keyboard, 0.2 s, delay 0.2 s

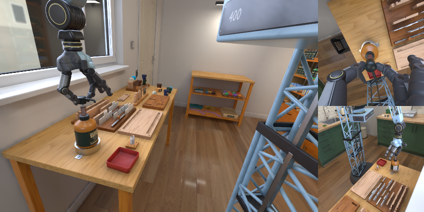R -288 211 546, 3 100 3, 59 -4 81, 21, tips 0 -25 175, 30 106 171, 0 19 177, -30 106 171. Camera 454, 3 38 93, 100 -7 0

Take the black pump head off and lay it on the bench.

> a3 r13 w1 x16
